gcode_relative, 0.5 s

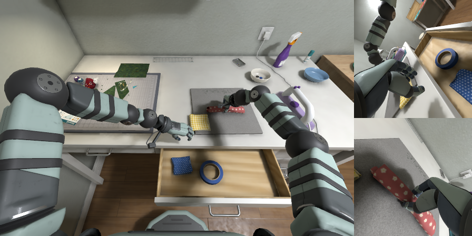R 669 -263 145, 0 -1 -100, 100 -1 0, 7, tips 12 23 105, 19 43 106, 4 41 104, -11 40 103. L 456 -30 189, 12 -23 -97, 4 97 -23, 31, tips 13 -18 105, 18 -61 105, 3 -61 105, -11 -61 102. Base. Head 0 52. Camera 130 -1 754, 61 0 -79, 0 -100 0

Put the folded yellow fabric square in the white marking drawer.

T1 G91 G1 X0.0 Y0.0 Z0.0 A0.0 B0.0 C0.0 S0.0
T2 G91 G1 X65.3 Y-21.1 Z-1.9 A-5.5 B-0.5 C-0.6 S29.7
